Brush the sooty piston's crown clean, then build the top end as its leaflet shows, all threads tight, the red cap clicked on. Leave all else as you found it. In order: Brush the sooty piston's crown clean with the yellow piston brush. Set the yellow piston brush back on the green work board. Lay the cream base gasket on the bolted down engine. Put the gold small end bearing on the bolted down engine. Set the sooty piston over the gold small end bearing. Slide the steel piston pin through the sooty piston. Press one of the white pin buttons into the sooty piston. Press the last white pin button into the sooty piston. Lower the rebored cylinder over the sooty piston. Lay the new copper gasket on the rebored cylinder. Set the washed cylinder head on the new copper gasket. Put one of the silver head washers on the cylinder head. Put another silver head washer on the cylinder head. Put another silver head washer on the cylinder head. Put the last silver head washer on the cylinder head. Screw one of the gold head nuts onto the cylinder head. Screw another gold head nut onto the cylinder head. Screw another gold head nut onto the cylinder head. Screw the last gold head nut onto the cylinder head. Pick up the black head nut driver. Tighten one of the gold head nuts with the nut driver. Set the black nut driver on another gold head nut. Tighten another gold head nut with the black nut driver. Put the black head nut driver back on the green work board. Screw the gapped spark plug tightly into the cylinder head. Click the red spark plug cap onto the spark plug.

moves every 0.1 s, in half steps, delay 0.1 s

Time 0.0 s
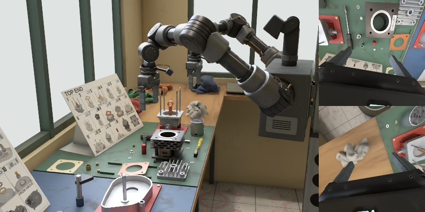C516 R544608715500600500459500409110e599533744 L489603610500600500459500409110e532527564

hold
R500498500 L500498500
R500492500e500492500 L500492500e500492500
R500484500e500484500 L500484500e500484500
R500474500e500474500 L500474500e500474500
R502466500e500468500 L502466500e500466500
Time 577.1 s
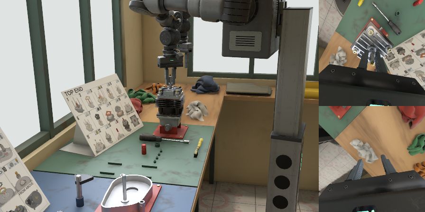C516 R529588746500600500420500560053e575488773 L512595672500600499404500474020e485499625

L500504498
L500506498
L500506498
L500506500
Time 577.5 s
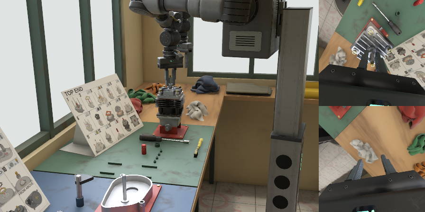C516 R529588746500600500420500560053e575488773 L512596672500600500404500474020e485499625

L500504500
L500504498500500500500
L500500500
hold
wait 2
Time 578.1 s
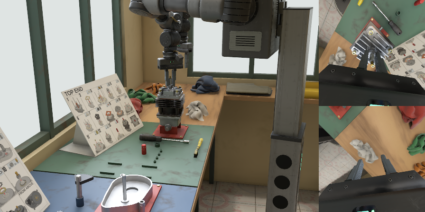C516 R529588746500600500420500560053e575488773 L512597672500600500404500474020e485500625

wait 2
L500500500500508500500
L500500500500546500500
L500500500500588500500
L500500500500618500500e507474507
L500500500500624500500
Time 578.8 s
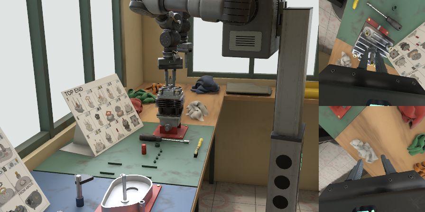C516 R529588746500600500420500560053e575488773 L512597672500600500400500500020e485499626

L500500500500626500500
L500500500500626500500e511470509
L500500500500628500500
L500500500500626500500
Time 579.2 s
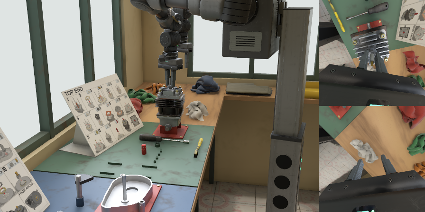C516 R529588746500600500420500560053e575489773 L512597672500600500431500573020e487494627

L500500500500626500500e515470512
L500500500500626500500
L500500500500626500500e509484507
L498500500500626500500
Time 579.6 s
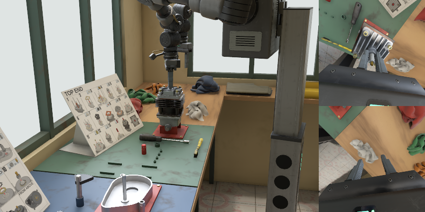C516 R529588746500600500420500560053e575488773 L512597672500600500516500599020e490488630

L500500500500626500500e500500500
L500500500500626500500e500500500
L500500502500626500500e496506498
L500500502500626500500e500500500
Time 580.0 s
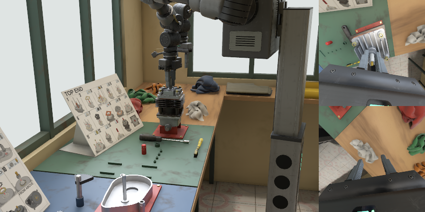C516 R529588746500600500420500560053e575488773 L512597672500600500577500564020e490488630

L500500502500626500500
L500500502500626500500e500500500
L500500502500628500500e496504498
L500500502500628500500e495506495
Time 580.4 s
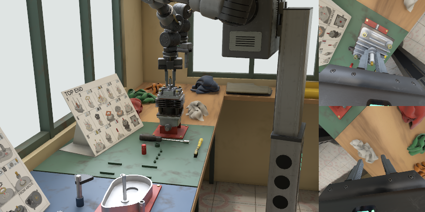C516 R529588746500600500420500560053e575489773 L512597672500600500597500477020e490488630

L500500502500626500500
L500500502500624500500e500500500
L500500502500626500500
L500500500500626500500e496504498
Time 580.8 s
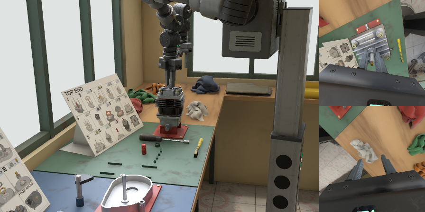C516 R529588746500600500420500560053e575489773 L512597672500600500558500419020e491487630

L502500500500628500500e500500500
L502500500500618500500
L502500500500582500500
L502500500500538500500
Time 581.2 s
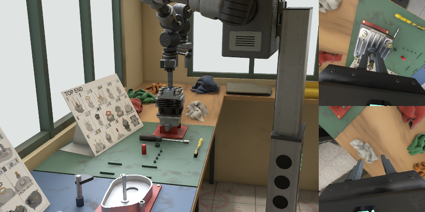C516 R529588746500600500420500560053e575489773 L512597672500600500474500404020e491486630

hold
hold
L500500500500500500510
hold
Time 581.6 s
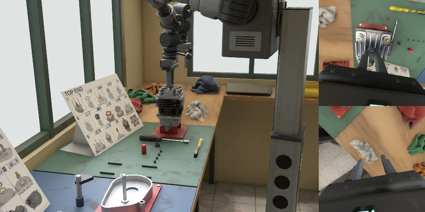C516 R529588746500600500420500560053e575489773 L512597672500600500466500406020e491486631

hold
hold
L500500498500492500500
L500500498500456500500
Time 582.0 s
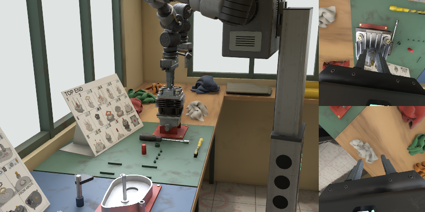C516 R529588746500600500420500560053e575489773 L512597672500600500465500406030e491486631

L500500500500412500500
L500500500500384500500
L500500500500376500500
L500500500500378500500
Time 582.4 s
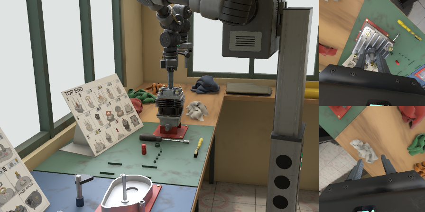C516 R529588746500600500420500560053e575489773 L512597672500600500520500402030e489489629

L500500500502376500500
L500500500502376500500e487524488
L500500498500376500500
L500500498500376500500
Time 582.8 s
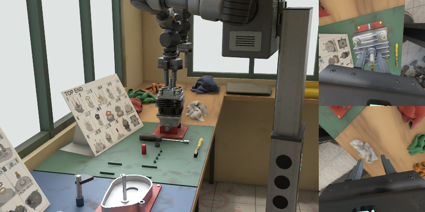C516 R529588746500600500420500560053e575488773 L512597672500600500584500446030e486495627

L502500500500376500500
L500500500500376500500
L500500500500376500500
L500500500500376500500e493522493
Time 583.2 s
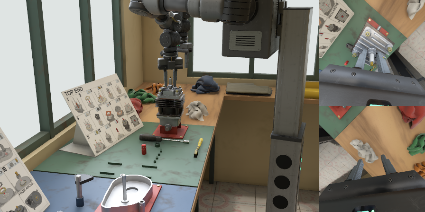C516 R529588746500600500420500560053e575488773 L512597672500600500597500524030e485500625

L500500500500376500500e502504500
L500500500500376500500e502494502
L502500500500374500500
L502500498500376500500e500498500
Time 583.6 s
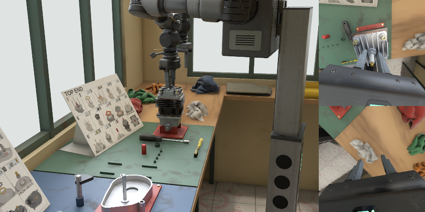C516 R529588746500600500420500560053e575488773 L512597672500600500550500586030e484502624

L500498498500376500500
L498498500500376500500e500498500
L500500500500374500500e502496502
L500500500500374500500
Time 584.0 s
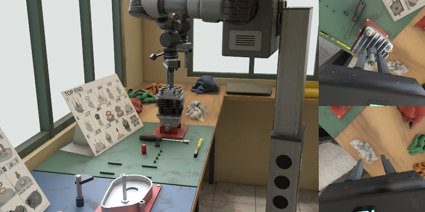C516 R529588746500600500420500560053e575488773 L512597672500600500463500593030e484503624

L502500500500374500500e502496502
L500500500500376498500e498500498
L500500500500376500500
L500500498500376500500e500502500
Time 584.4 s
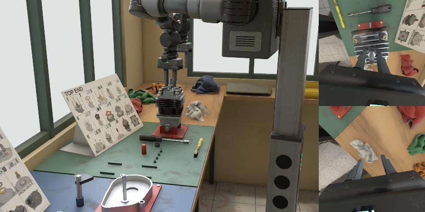C516 R529588746500600500420500560053e575489773 L512597672500600500412500547030e484502624

L500500498500384500500e504498502
L500498500500422500500
L502500500500464498500
hold
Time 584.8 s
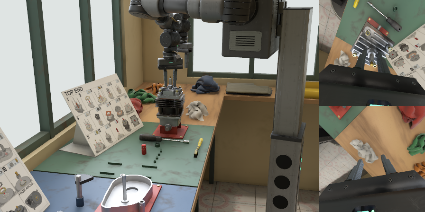C516 R529588746500600500420500560053e575488773 L512597672500600500401500484030e484502624

L500500500500500500487
hold
hold
L500500500500500500500
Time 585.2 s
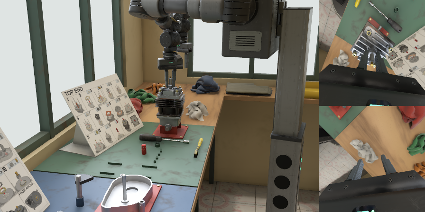C516 R529588746500600500420500560053e575488773 L512597672500600500401500483020e484503624

L500500500500506500500
L500500500500544500496
L500500500500588500500
L500500500500620500500e505472507
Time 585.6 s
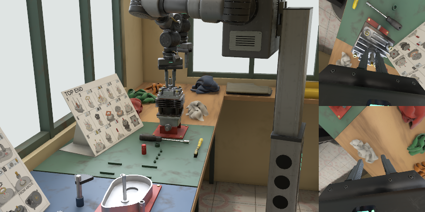C516 R529588746500600500420500560053e575488773 L512597672500600500400500508020e484502625

L500500500500626500500
L500500500500628500500
L500500500500626500500e513470512
L500500500500626500500
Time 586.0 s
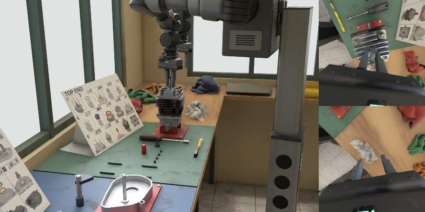C516 R529588746500600500420500560053e575488773 L512597672500600500438500579020e486496626

L500500500500626500500
L500500500500626500500
L500500500500628500500e515466512
L500500500500628500500
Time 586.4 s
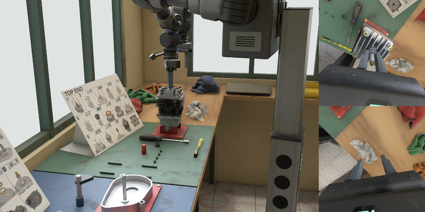C516 R529588746500600500420500560053e575489773 L512597672500600500505500600020e488493628

L500500500500626500500
L500500500500626500500e504492502
L500500500500626500500
L500500500500626500500e496504498
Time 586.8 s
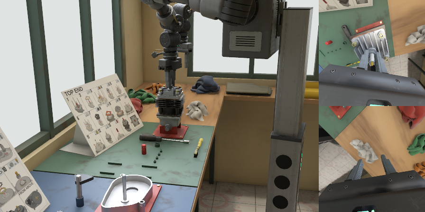C516 R529588746500600500420500560053e575489773 L512597672500600500583500555020e490488630

L500500502500626500500
L500500502500626500500e495506495
L500500502500628500500
L500500502500628500500e495506495
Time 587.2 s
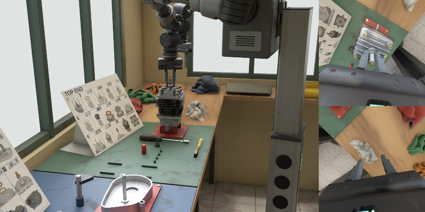C516 R529588746500600500420500560053e575488773 L512597672500600500599500487020e490488630

L500500502500626500500
L500500500500626500500e495504495
L500500500500626500500e498500498
L500500500500626500500
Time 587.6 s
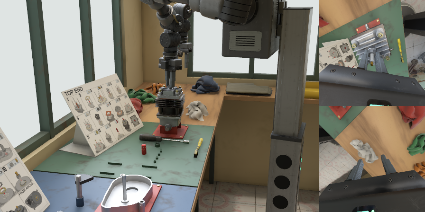C516 R529588746500600500420500560053e575488773 L512597672500600500550500413020e490488630

L500500500500626500500e500500500
L500500500500628500500
L500500500500620500500
L500500500500582500500
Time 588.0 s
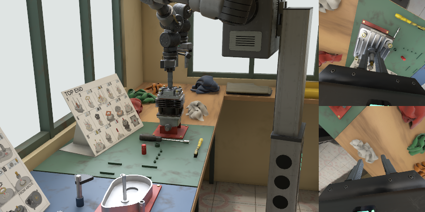C516 R529588746500600500420500560053e575488773 L512597672500600500480500402020e490488630

L500500500500536500500
L500500500500508500500
hold
hold
L500500500500500500510
